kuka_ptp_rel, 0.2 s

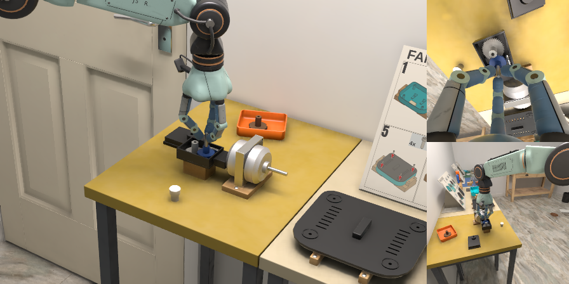R joints -47 53 46 -5 75 -6, 445 493 951, -2 2 -100, 59 81 1, 11, tips 0 -13 146, 12 7 146, -12 7 146. Torso joints 254. Camera 1320 -379 1650, -60 62 -50, 70 71 3

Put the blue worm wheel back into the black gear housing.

PTP_REL {A1 -0.91, A2 -0.84, A3 -1.69, A4 -0.19, A5 2.92, A6 5.84}
GRIP(62.2)
SET_thumb({thumb_x 0.0, thumb_y -20.0, thumb_z 0.0})
SET_index({index_x 17.8, index_y 10.5, index_z -0.2})
SET_middle({middle_x -18.8, middle_y 10.6, middle_z 0.3})
